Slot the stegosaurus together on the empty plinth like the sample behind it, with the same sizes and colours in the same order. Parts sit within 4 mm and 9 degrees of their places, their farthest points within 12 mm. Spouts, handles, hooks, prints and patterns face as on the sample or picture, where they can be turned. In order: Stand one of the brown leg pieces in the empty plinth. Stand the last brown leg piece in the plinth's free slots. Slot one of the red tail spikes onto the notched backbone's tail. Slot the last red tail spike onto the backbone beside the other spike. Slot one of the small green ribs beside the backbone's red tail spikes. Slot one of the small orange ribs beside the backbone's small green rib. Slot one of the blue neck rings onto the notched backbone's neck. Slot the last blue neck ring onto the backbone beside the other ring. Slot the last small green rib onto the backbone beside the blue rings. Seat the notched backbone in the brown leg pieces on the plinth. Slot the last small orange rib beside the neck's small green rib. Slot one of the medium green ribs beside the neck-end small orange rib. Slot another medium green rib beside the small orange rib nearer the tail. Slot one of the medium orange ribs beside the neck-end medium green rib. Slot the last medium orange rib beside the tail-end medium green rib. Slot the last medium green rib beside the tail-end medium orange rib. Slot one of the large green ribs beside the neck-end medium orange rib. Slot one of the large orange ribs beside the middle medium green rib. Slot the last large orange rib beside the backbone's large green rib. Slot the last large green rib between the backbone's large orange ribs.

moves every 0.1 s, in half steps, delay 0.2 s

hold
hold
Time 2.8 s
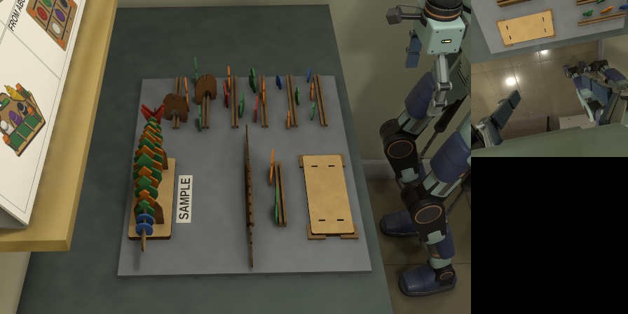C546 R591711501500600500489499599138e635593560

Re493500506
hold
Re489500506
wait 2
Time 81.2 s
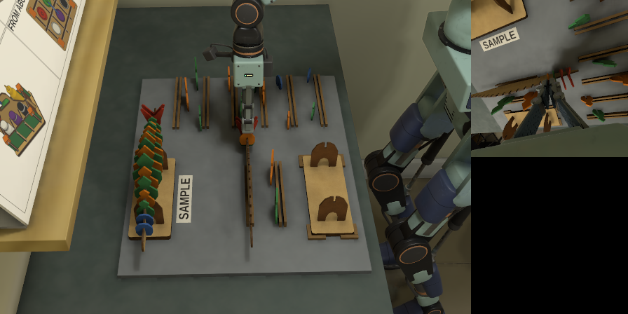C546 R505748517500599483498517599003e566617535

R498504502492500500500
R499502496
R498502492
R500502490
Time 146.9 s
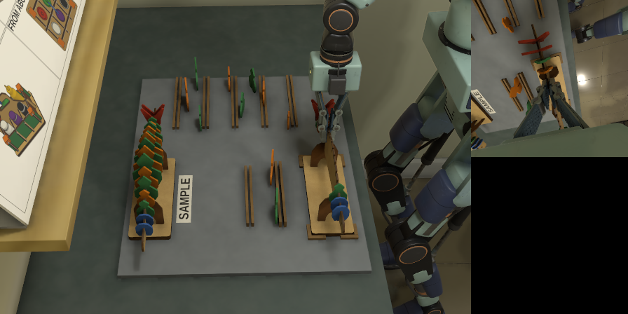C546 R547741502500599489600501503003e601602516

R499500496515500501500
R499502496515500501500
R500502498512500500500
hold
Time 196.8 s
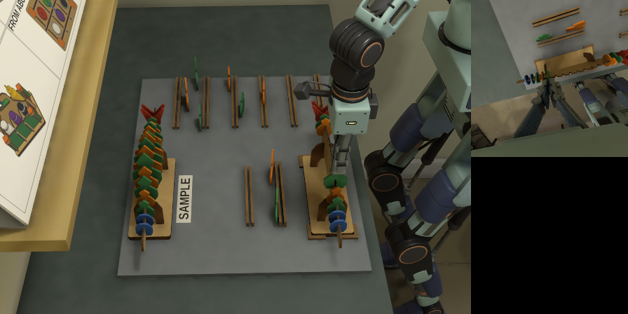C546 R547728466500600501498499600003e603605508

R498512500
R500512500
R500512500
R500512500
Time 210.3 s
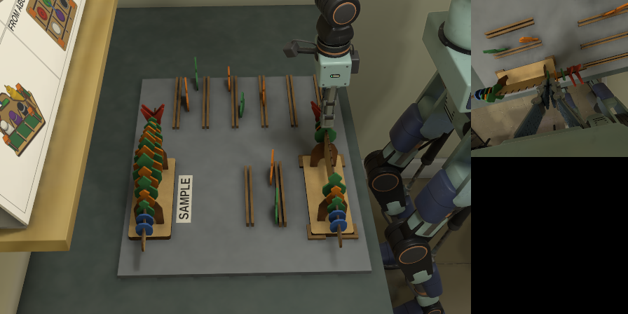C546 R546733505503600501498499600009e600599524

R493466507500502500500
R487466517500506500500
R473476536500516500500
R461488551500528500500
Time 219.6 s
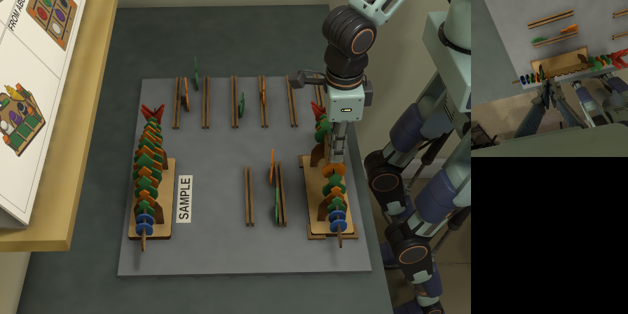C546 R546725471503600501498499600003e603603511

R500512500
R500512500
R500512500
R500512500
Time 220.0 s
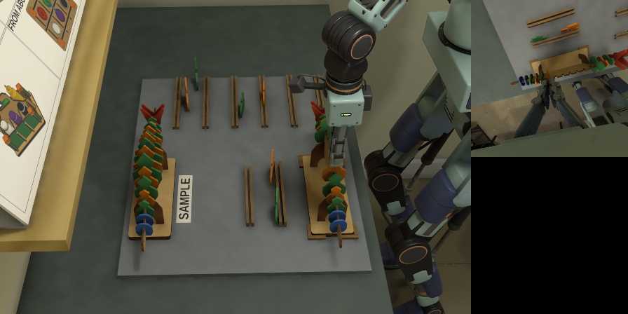C546 R547727471503600501498499600003e602604510

R500512500
R500514500
R500514500
R500512500
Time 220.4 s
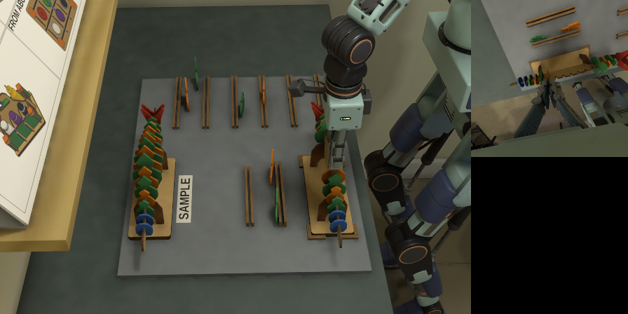C546 R547730471503600501498499600003e601605509

R500512502
R500512502
R500512500
R500516500
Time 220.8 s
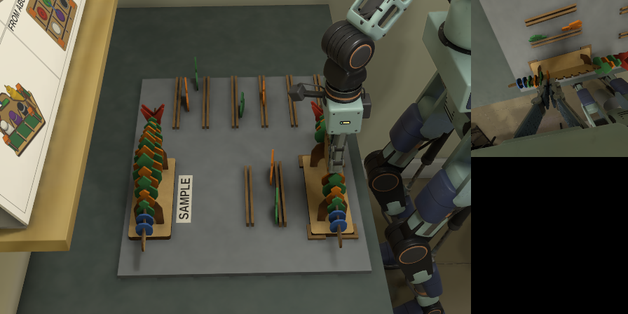C546 R547732471503600501497499600003e600606508

R500514500
R500508502
R500504502
R500502502
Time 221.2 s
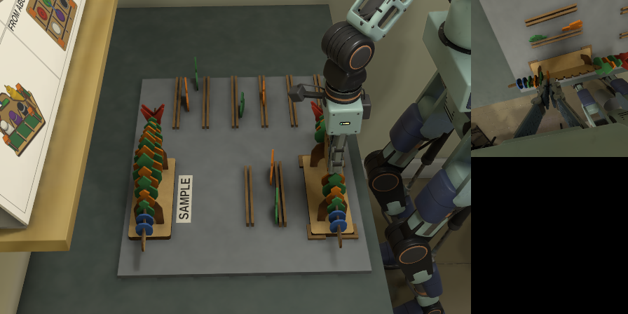C546 R547732471503600501497499600003e600606508

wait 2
R500502500502500500510
R500500500502500500503
R500494500500500500500
R500480500
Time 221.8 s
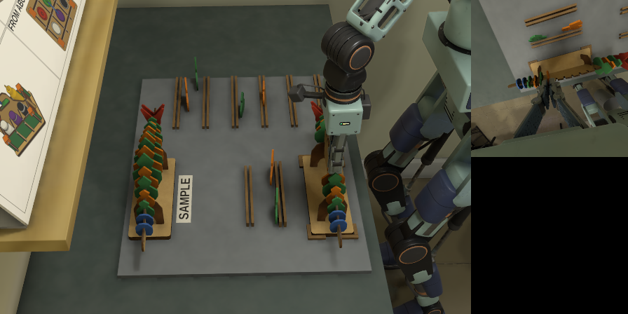C546 R547732471503600502497498600008e600606508

R499468506500502500500
R495462515
R488470533500510500500
R479484555500524500500
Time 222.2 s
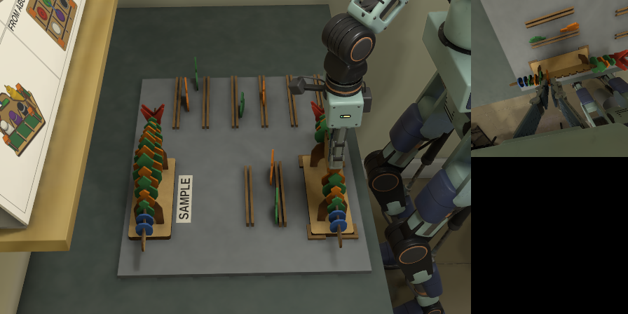C546 R546726473503600501498499600008e602603511

R475496570500534500500
R474502573500536500500
R474506573502536500500
R473508571502538502500
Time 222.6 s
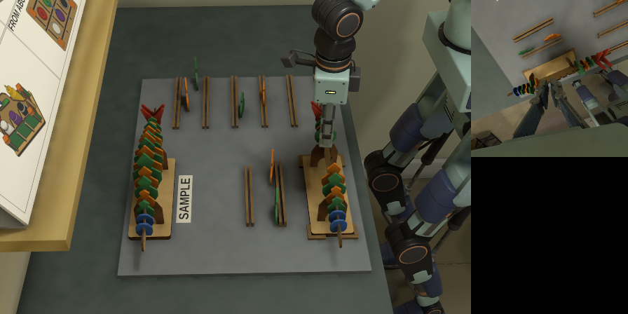C546 R541724487503600500520499598008e602601517

R473508571500538502500
R474510573500538500500
R473510571502536500500
R473512571502536502500e486506503
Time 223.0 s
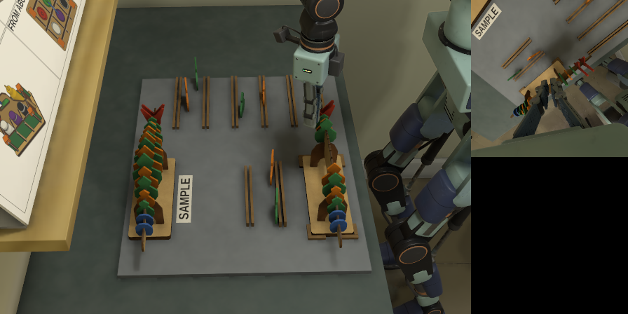C546 R536726502503600500547499588008e599600520

R475510570500536502500e484506503
R473510571500536502500
R472512573502536502500
R474512573502538500500
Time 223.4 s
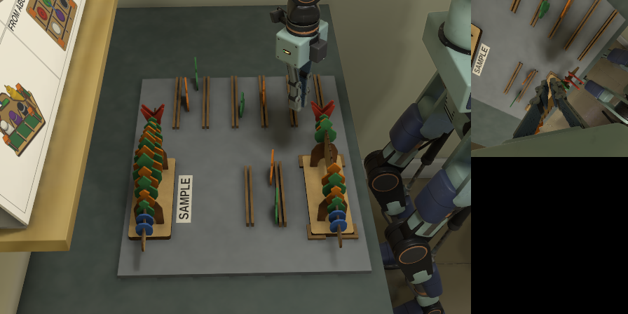C546 R530729518502600500570499572008e595601522

R475510568500536500500
R475512570500536502500
R475512570502536502500
R473512571502536502500
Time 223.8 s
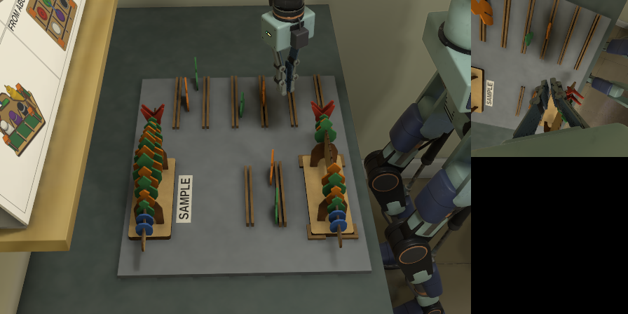C546 R524731533502600499587499549008e589604524

R473514569500536502500
R475516570500538502500
R475520570500536502500
R475524568500534500500
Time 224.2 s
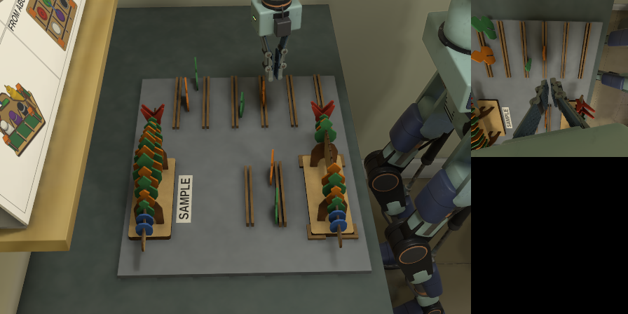C546 R519734549501600500597499523008e581608526

R479526557502526500500
R487526535502514502500
R495520515500506502500
hold
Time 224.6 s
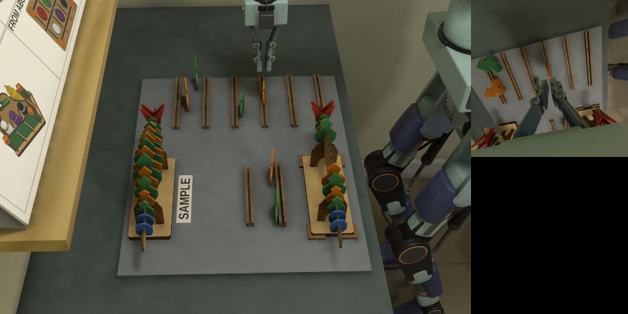C546 R514740560501600500600499504008e573613529

hold
hold
hold
R500510500500500500512
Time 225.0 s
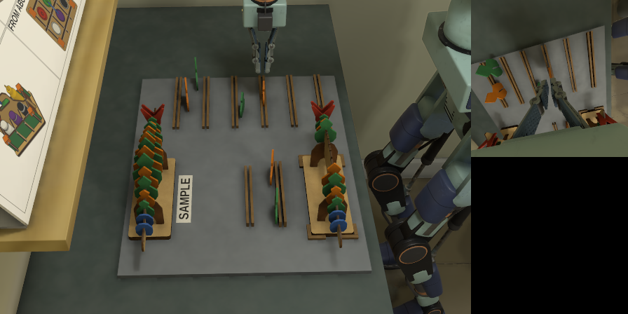C546 R514741561501600500600499503008e572613530

R504524497
R505540495
R503548495
R504544497e478524494
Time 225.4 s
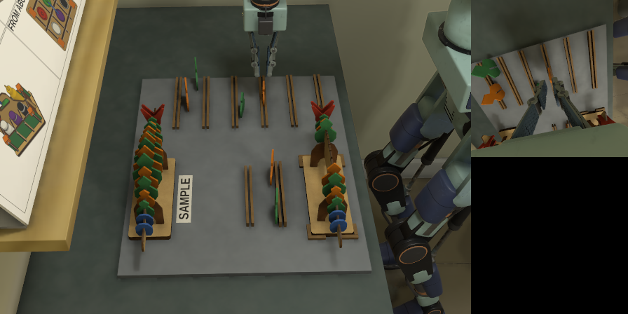C546 R515746561501600500600499503020e570615529

R502530500
R500514500
hold
hold
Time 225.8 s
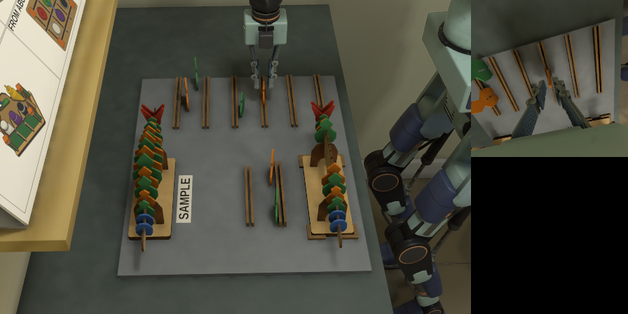C546 R515753560501600500600499503020e566619529

hold
R500500500500500500480
hold
hold
hold
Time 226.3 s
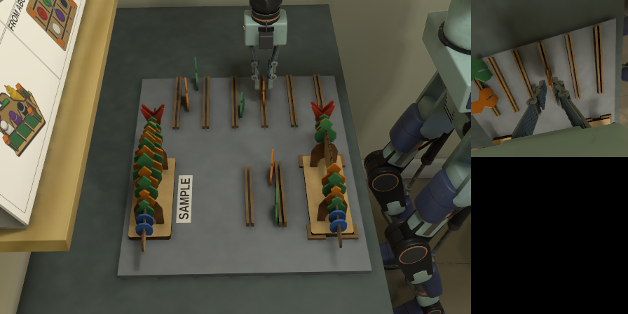C546 R515753560501600500600499503008e566619529

hold
hold
R500492500
R500476500
R503458495500494500500
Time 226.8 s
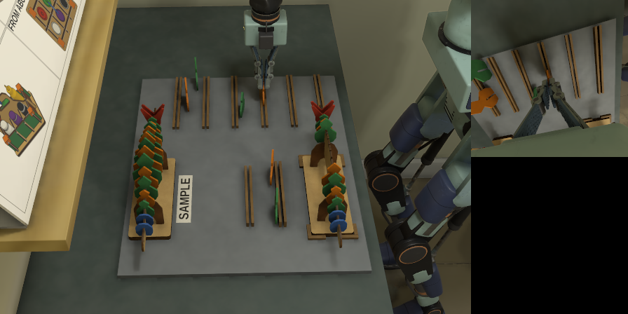C546 R515753560501600500600499503003e566619529

R506440489500482500500
R511432482500470500500
R514438471500464498500
R519446463500462498500
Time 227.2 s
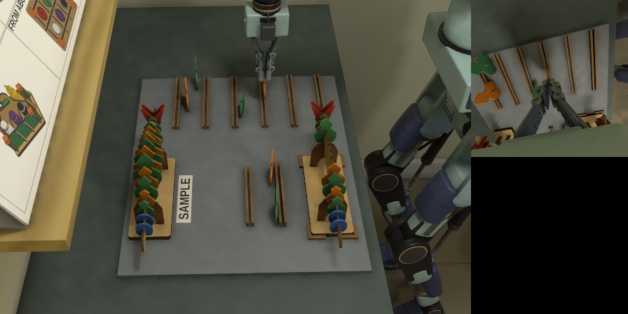C546 R516742559500600500599500512003e574612529

R522452457500462498500
R523458452500462498500
R523462451500462498500
R526466448500462498500
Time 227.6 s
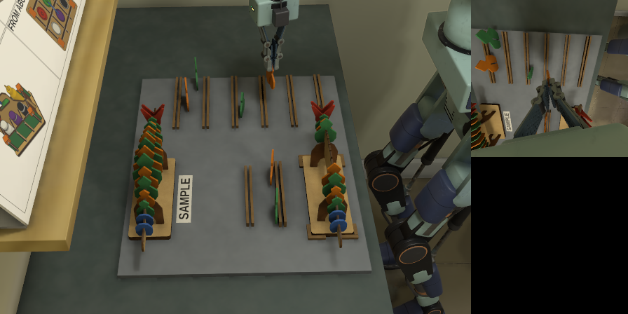C546 R520730550501600500592499540003e585604529

R528468445500462498500
R527470443500462498500
R527474443500462498500
R529476443497462496500
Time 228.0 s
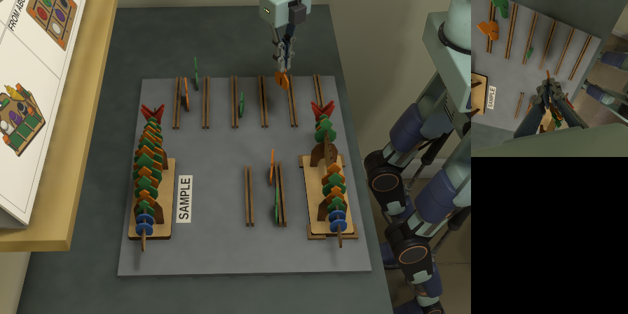C546 R526723539502600500577499564003e595599530

R529476443497462496500
R527476443500462498500
R529478441500462498500
R529480443498462498500
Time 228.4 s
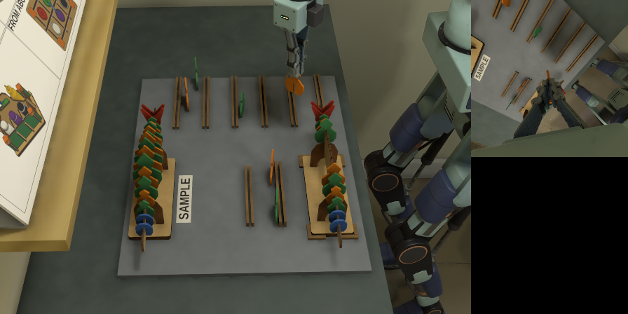C546 R532717527503600500554498584003e602596531

R529482441498462498500
R531486441500462498500
R530492439500462498500
R529506441498464498500
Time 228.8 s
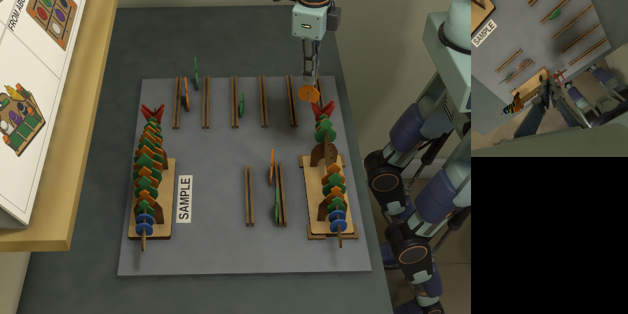C546 R538713514504600501528498596003e607594532

R526522448498466498500
R520534459498472500500
R510536480500486500500
R503526493500496500500e492508481
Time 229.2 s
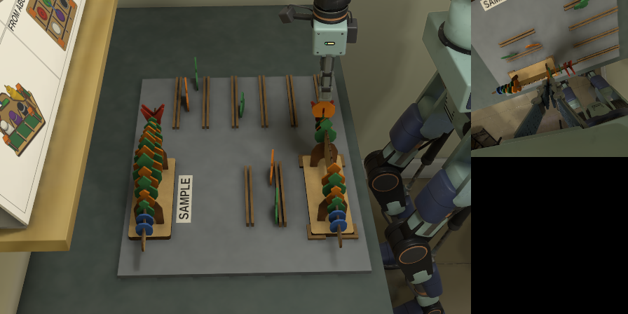C546 R545716502504600501501499600003e607595529

R500512500e498504488
R500502500
hold
hold
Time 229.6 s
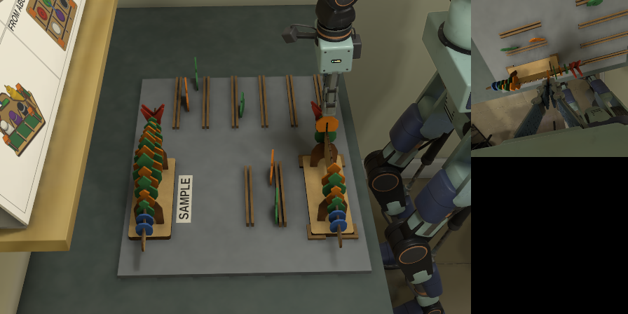C546 R545720500504600502497499600003e606596526

R500502502
R502506502
R502510502498500500500
R502512500
R500510500
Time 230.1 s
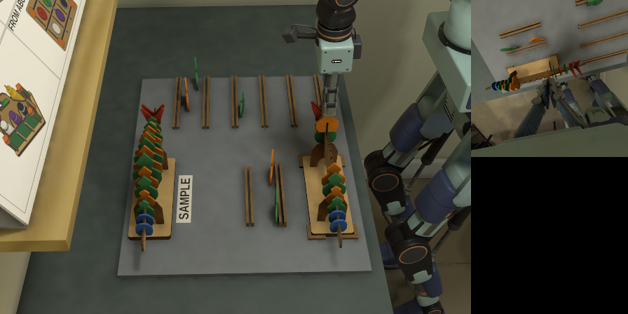C546 R546721500504600501497499600003e605596526

R500510500
R500512500
R500512500
R500512500
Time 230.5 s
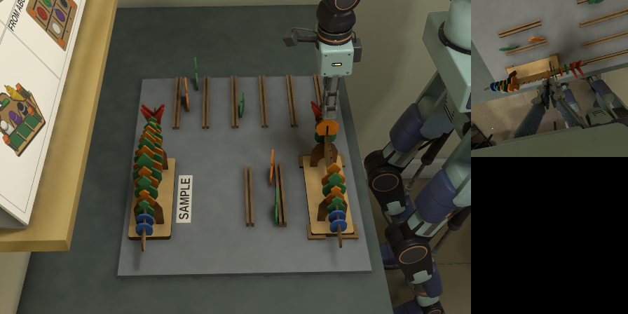C546 R546723501504600501497500600003e604597525

R500512500
R500512500
R500512500
R500512500
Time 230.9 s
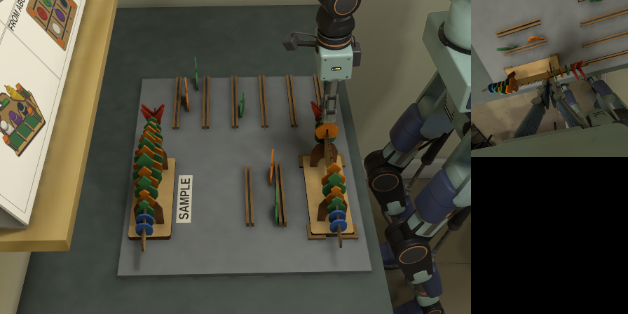C546 R546726501504600501497500600003e603597524

R500512500
R500512500
R500512500
R500512500
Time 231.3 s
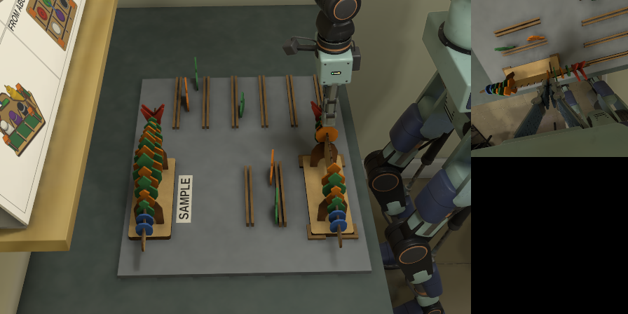C546 R546728500504600501497500600003e602598523

R500514500
R500518502
R500514502
R500512502
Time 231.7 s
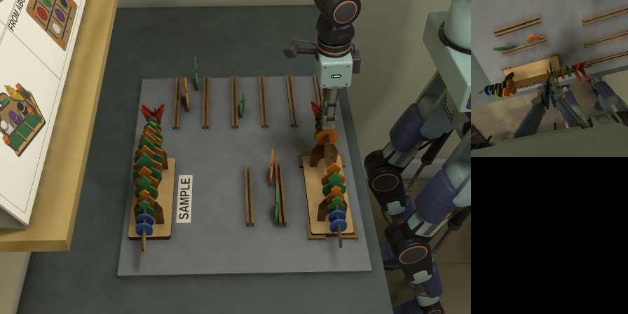C546 R546731500504600500497500600003e601599522

R500514500
R502514500502500500500
R502510500
R502506502
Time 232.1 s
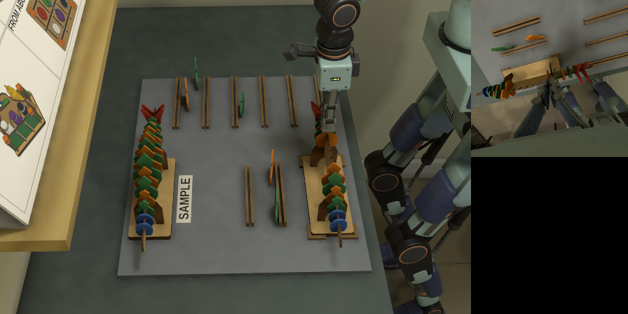C546 R546732500504600500498500600004e600599522

R500502502
hold
hold
R500500500500500500500
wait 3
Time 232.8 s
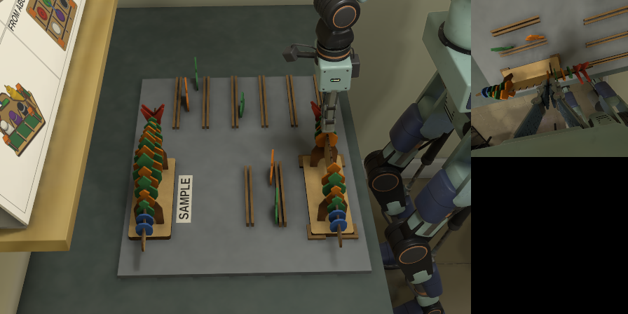C546 R546732500504600500498500600003e600599522

R500500500500500500510
R500500500500500500503
hold
R500488500
R500474502
R496468509500498500500
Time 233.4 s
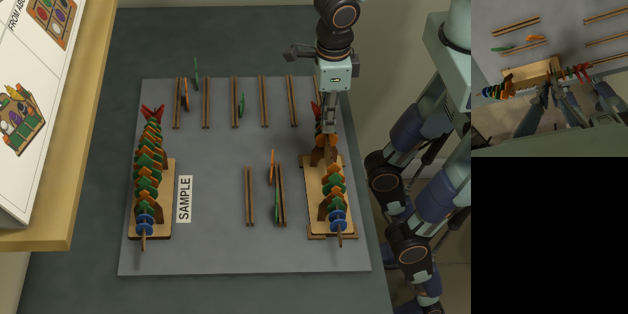C546 R546732500504600501498500600008e601599523

R485468517500492500500
R472478532500480500500
R462492544500470500500
R457502549500464502500
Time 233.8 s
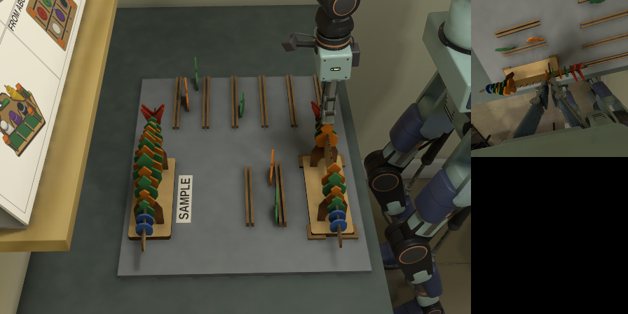C546 R544725503504600501493500600008e602597526

R457508548500462502500
R457510548500460502500
R457512548500462502500
R457512548498462502500
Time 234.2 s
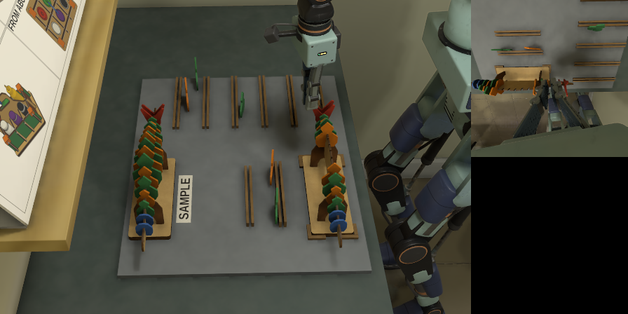C546 R535726514503600501466500594008e596598529

R460514547498462500500
R459514549500462502500
R459514549500462502500
R459512547500462502500
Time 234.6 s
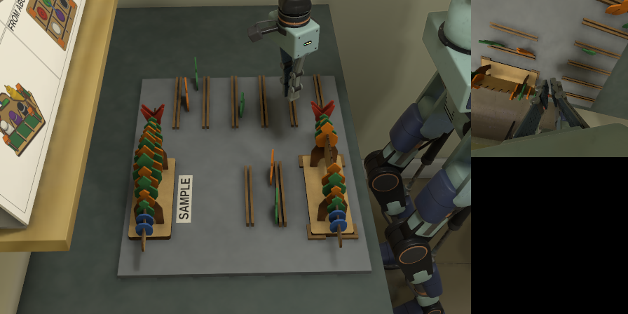C546 R525728524502600501440501580008e588601533

R459514549500460502500
R459516547498460502500
R459518547498462502500
R459518547500462502500
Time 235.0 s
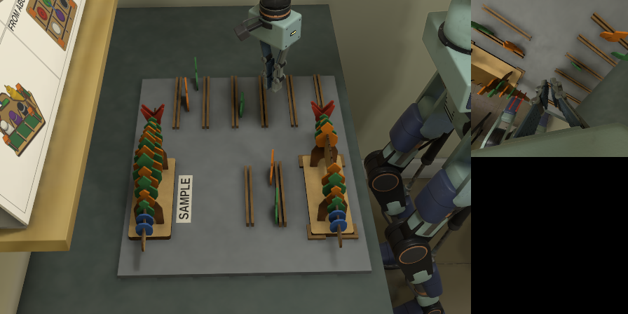C546 R516731534501600501419500559008e581604538

R460520545500462502500
R460522545500462502500
R462526544500464502500e466526523
R470528535498474502500e471524516
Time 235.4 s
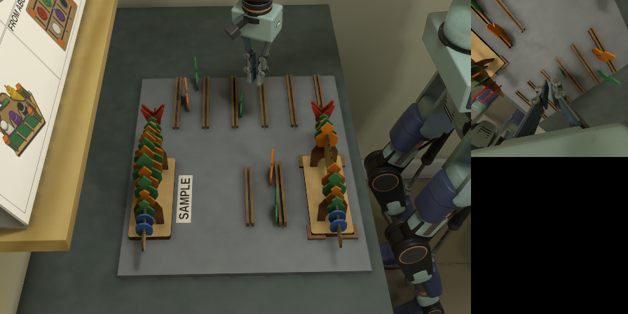C546 R507736544500600501406500533008e573609544

R482528522498486502500e476520511
R490518510500494502500e487512507
hold
hold
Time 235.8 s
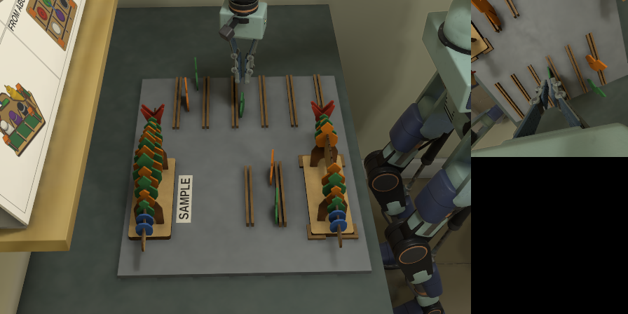C546 R502742551500600500402500517008e567614547

hold
R502510500500500500512
R502520498
R501536496
